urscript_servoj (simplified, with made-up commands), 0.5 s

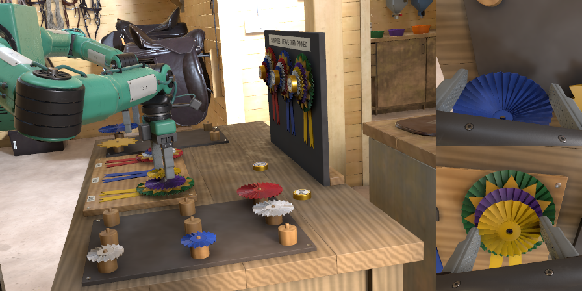R joints 66 62 -78 127 75 -89 50, 441 -268 944, 0 -1 -100, 24 -97 1, 75. L joints 77 77 -96 136 -105 79 -134, 373 328 939, 0 0 -100, -26 -97 0, 104. Torso joints 686. Base. Camera 401 -1429 1281, 14 96 -24, 98 -17 -8
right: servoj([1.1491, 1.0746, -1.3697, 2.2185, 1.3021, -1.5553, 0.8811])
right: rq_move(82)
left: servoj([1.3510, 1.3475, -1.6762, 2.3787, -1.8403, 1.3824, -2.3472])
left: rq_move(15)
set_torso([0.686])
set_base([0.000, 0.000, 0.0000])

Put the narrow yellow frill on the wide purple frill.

right: servoj([1.1260, 1.0698, -1.3813, 2.2083, 1.2726, -1.5349, 0.8790])
right: rq_move(93)
left: rq_move(30)
set_base([0.000, 0.000, -0.0004])
